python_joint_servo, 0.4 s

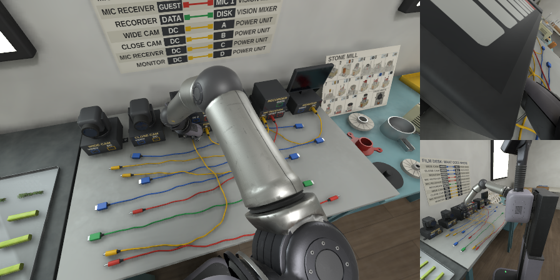R joints 112 13 11 75 120 51 -28, 562 -265 15, 26 11 -96, -34 -92 -20, 3, tips 14 28 89, 15 51 92, 5 37 53, -8 35 47. Torso joints 825. Base. Head -35 52. Camera 113 -44 631, 50 -35 -79, -57 -82 0
arm.servo_j([1.948, 0.227, 0.186, 1.315, 2.097, 0.882, -0.485])
arm.gripper.move(0.003)
arm.move_thumb(0.014, 0.028, 0.089)
arm.move_index(0.015, 0.051, 0.092)
arm.move_middle(0.005, 0.037, 0.053)
arm.move_ring(-0.008, 0.035, 0.047)
torso.move(0.825)
base.move(0.000, 0.000, 0.000)
head.move(-0.610, 0.907)

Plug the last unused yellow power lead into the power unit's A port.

arm.servo_j([2.104, 0.166, 0.184, 1.536, 1.995, 0.823, -0.487])
arm.gripper.move(0.015)
arm.move_thumb(0.014, 0.021, 0.090)
arm.move_index(0.014, 0.059, 0.091)
arm.move_middle(0.005, 0.037, 0.059)
arm.move_ring(-0.008, 0.034, 0.052)
base.move(0.000, 0.000, -0.001)
head.move(-0.608, 0.908)
